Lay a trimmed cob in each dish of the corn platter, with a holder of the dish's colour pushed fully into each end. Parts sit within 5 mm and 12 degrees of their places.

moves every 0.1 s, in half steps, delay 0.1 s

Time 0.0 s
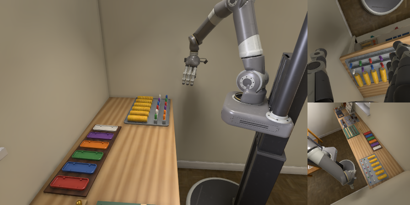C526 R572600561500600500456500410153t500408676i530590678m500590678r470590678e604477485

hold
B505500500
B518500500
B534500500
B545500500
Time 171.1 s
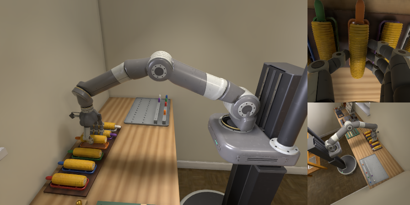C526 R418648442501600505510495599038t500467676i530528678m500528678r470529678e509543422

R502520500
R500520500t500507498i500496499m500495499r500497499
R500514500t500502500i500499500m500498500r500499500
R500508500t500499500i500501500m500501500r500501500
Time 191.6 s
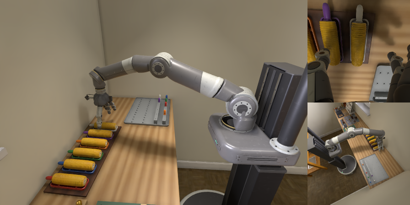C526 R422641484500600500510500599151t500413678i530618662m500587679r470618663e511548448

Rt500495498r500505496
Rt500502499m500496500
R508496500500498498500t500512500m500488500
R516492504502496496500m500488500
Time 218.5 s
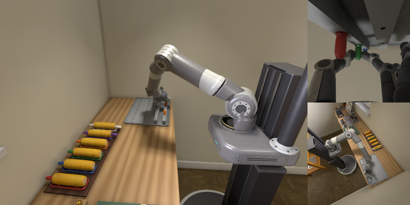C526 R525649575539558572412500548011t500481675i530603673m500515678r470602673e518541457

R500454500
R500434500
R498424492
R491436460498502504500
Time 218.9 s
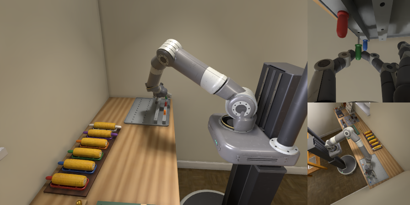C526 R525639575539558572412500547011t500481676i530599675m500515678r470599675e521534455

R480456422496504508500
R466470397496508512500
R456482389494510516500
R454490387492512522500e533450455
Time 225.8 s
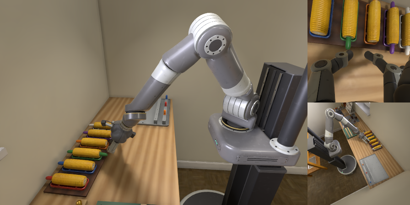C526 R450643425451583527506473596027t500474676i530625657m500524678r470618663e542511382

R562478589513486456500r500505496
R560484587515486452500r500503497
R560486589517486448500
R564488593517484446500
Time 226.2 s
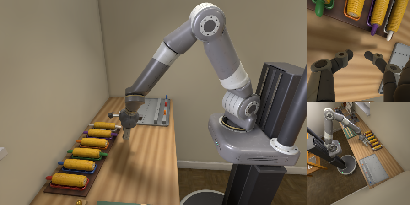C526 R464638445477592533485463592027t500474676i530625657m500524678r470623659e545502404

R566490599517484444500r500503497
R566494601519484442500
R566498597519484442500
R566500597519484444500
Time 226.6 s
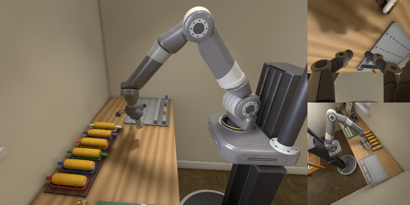C526 R480636466509589544458463583027t500474676i530625657m500524678r470622659e540504412

R566500599519484444500
R568504599521484442500
R566508599521484442500
R566510597521484444500
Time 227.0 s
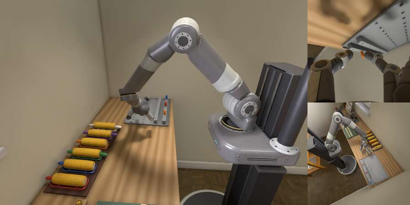C526 R495636488537572559435475572027t500474676i530625657m500524678r470622659e529513413

R566514595519484448500
R564518591517484452500
R552522575515488460500
R541528557511490472500
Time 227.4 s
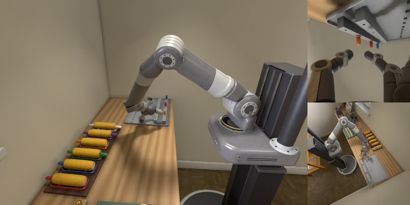C526 R509639509552547571421494562027t500474676i530625657m500524678r470622659e517528414

R527528537506494484500
R518520522504496492500
R508510512
R504504504500500500500
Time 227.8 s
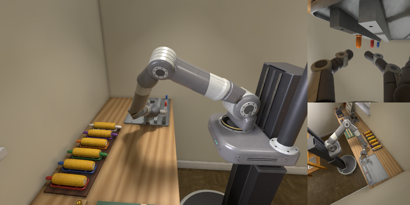C526 R515644516554537575419500558027t500474676i530625657m500524678r470622659e511539415

hold
hold
R502504504
R506510510
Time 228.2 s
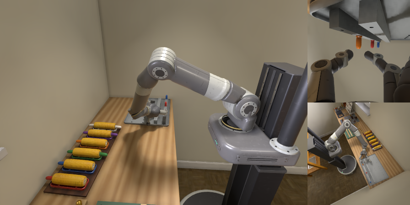C526 R515644517554538575419500559027t500474676i530625657m500524678r470622659e510539415

R512516518
R516518522
R516520520
R514518518t500504500m500496500r500503497
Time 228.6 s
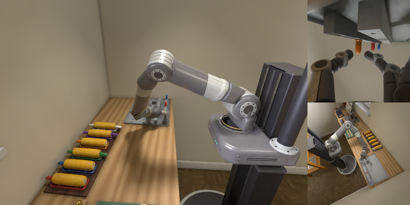C526 R518647521554538575419500559027t500474676i530625657m500524678r470622659e509542417

R510512512m500495500
R506508508t500505500m500495500
Rt500505500m500495500r500503497
Rt500504500m500495500
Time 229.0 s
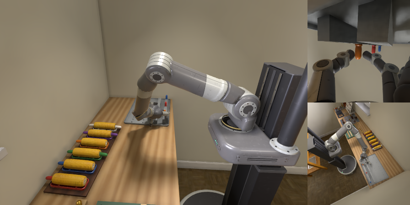C526 R520650523554538575419500559018t500478676i530625657m500519678r470621660e508544419

R500500500t500504500m500495500
Rt500501500m500497499
R500498500t500505498i500498502m500492496r500501499
R500490500t500508497i500493506m500486494r500497502
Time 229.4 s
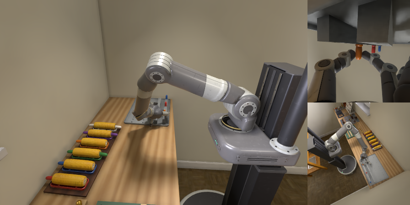C526 R520650523554538575419500559014t500480676i530624657m500517679r470621661e508544419

R500476500t500509496i500491508m500486494r500494505
R500454500t500510496i500491507m500486494r500493505
R496438494500500502500i500491507r500495503
R477444466498504508500i500494504r500496503
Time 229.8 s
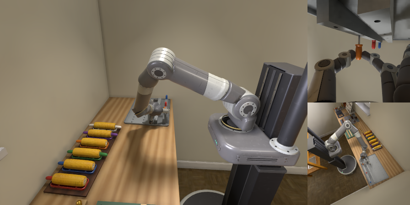C526 R519643523554538575419500558012t500481675i530613667m500516678r470612668e510540418

R451458433496508516500i500497502r500493504e534444481
R434476413493510528500e536444483
R430490407489516540500i500497502r500497502
R428498405487520548500r500495502
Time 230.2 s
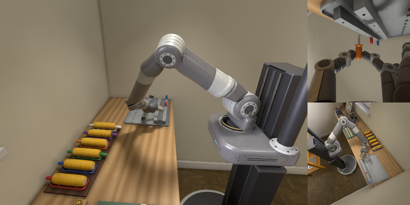C526 R508635508551550570423489563012t500481675i530608670m500516678r470604672e518527414

R428502405487520552500
R428506405485520554500
R430510405483520554500m500486495r500495502
R430512405485520554500
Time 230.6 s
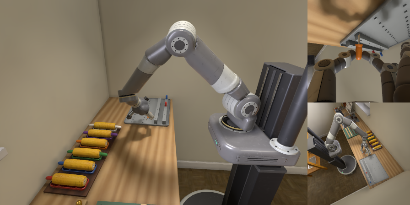C526 R492636486536574557442470576012t500481675i530606671m500516678r470599674e527516413

R430514405485522556500
R430516403483520556500
R430520405483520556500
R430524407485520556500
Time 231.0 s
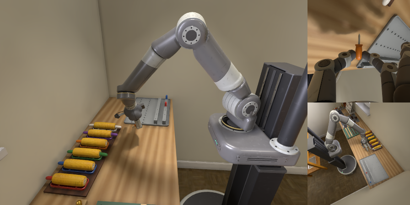C526 R476640465510589544469460586012t500481675i530606672m500516678r470596676e534509410

R430528407485520556500
R432530411485518554500
R438534421485516548500
R449542439487514538500
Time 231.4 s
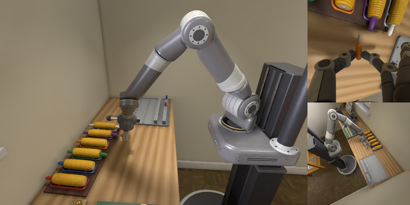C526 R461646445479591535498463593012t500481675i530606672m500516678r470596676e537508402

R461544461491510528500
R474536483496504516500
R486526496
R494514502500500504500
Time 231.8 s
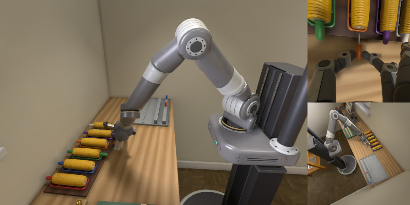C526 R453654437467588532509469595012t500481675i530606672m500516678r470596676e533514393

R498504500500500502500
hold
hold
hold
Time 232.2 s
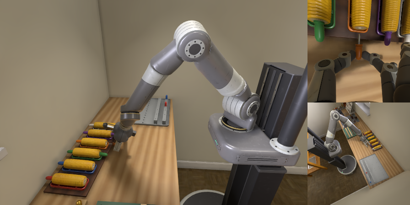C526 R452655437466588532510469595012t500481675i530606672m500516678r470596676e532516392

R500500502
R498500502
R492500504
R486500504
R482500502
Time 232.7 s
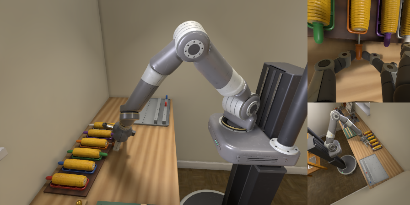C526 R451655438466588532510469595012t500481675i530606672m500516678r470596676e531516392

R480500502
R478500502
R480500502
R480498502
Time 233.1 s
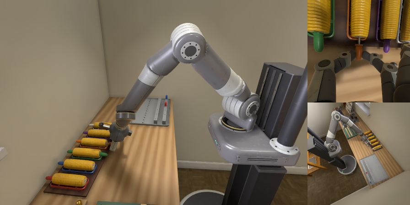C526 R447655438466588532510469595012t500482675i530606672m500516678r470596676e529517394

R484500502
R488500502
R492500502
R494500502
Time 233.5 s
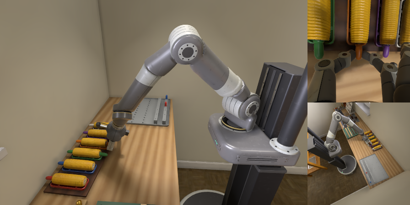C526 R443655439466588532510469595012t500482675i530606672m500516678r470596676e528519395

hold
R498500500
R498500500
hold
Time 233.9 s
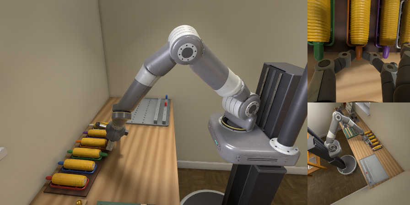C526 R443655439466588532510469595012t500482675i530606672m500516678r470596676e527519395

hold
Rt500504498m500493497
R498502500t500499500m500499500
Rt500498500m500501500
Rt500497500m500503500
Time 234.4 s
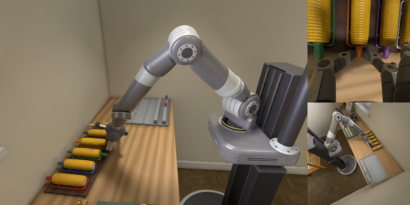C526 R442655439466588532510469595014t500480675i530606672m500517678r470596676e527519395

Rt500497500m500504500
Rt500495500i500505496m500506500r500508496
Ri500510493r500518490
Ri500514489r500520488
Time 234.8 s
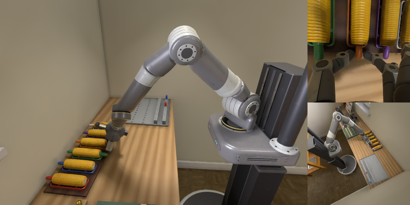C526 R442655439466588532510469595023t500476675i530608670m500522678r470600674e527519395

Ri500512491r500518488
R502494500i500509493r500512491
R504484498r500507494
R506468494i500503498r500503497
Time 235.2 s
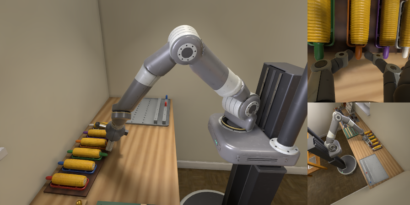C526 R443654439466588532510469595027t500474676i530622659m500524678r470622659e527519395

R510456496r500502498
R522454518502498496500r500504496e529462527
R535460549502496492500e527460545
R546468575502494490500i500501499e525464559
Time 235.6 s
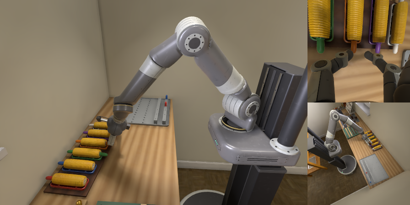C526 R446645441467588533508468594027t500474676i530624658m500524678r470621660e533513398

R556476591504490484500r500505496
R560480597508486478500
R558482601508484476500r500503497
R560484601509482472500i500502498
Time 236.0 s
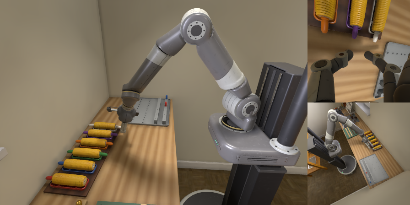C526 R459640461475591535495463593027t500474676i530623658m500524678r470625657e538505411

R560486605511482470500
R560488605513480468500
R560490605513480468500
R558490605511482470500
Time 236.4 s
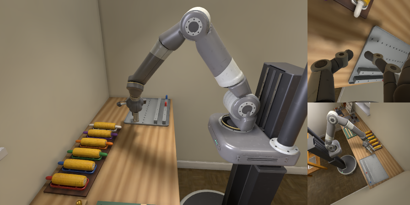C526 R472637485490591539472460587027t500474676i530623659m500524678r470625656e540503423

R560492605511482470500
R560494603513480468500
R558494603513480468500
R558496605513480470500e487518534
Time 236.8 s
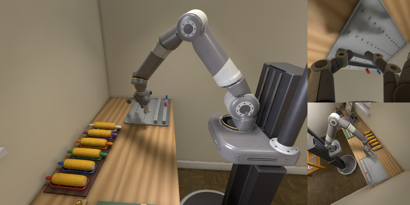C526 R486635508505588547450462578027t500474676i530623659m500524678r470625656e539505431

R558498607513480470500e485520536
R558498605513480470500
R558498605513480470500
R556500603513480470500
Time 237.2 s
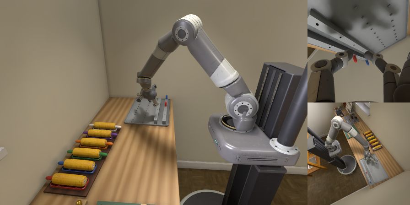C526 R499634532517581556431469565027t500474675i530623659m500524678r470625656e536509439

R558502605513480470500r500499501
R556504605513480470500
R554506605513480470500
R550508603513480472500
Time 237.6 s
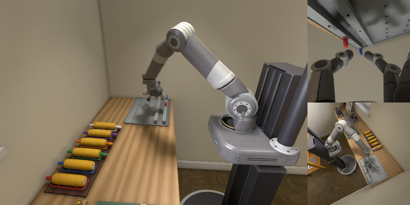C526 R512635556525571565416483552027t500474675i530623659m500524678r470625657e531517447

R546510599513482474500
R540514589510484478500
R532516577508486482500
R521518558506490488500e483544528
